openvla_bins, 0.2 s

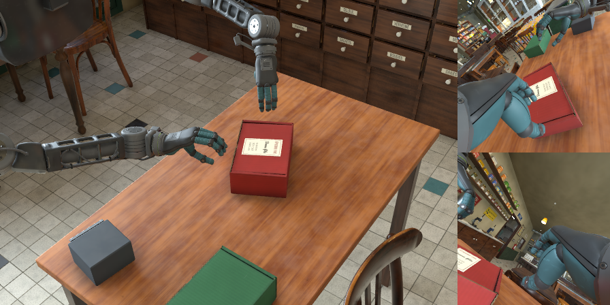R -35 2 1458, 83 50 23, 52 -57 -64, 50, tips 15 14 124, 21 79 126, 4 79 125, -13 80 122. L 104 -154 1647, 6 79 61, -4 -61 79, 50, tips 15 -14 124, 21 -79 125, 4 -79 126, -13 -80 121. Base. Camera 1914, -5 -76 -65

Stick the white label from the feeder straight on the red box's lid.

128 128 128 128 128 128 133 128 128 128 128 128 128 128 128 128 128 128 128 123 102 146 128 128 128 133 128 128 128 128 128 128 128 128 128 128 128 128 128 128 128
